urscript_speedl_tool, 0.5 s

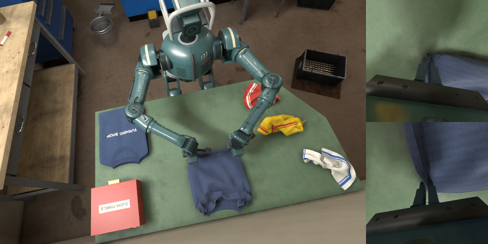R -33 1022 220, 1 100 -1, 19 -1 -98, 7. L 190 1022 253, 1 100 0, 19 0 -98, 8. Base. Camera 1843, -7 92 38, 100 8 0

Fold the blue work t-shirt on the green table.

speedl(in_tool([0.000, 0.010, -0.039, 0.00, 0.00, 0.00]), a=5) # right
rq_move(241) # right
speedl(in_tool([0.000, 0.009, -0.039, 0.00, 0.00, 0.00]), a=5) # left
rq_move(239) # left
set_base([0.000, 0.000, 0.000])
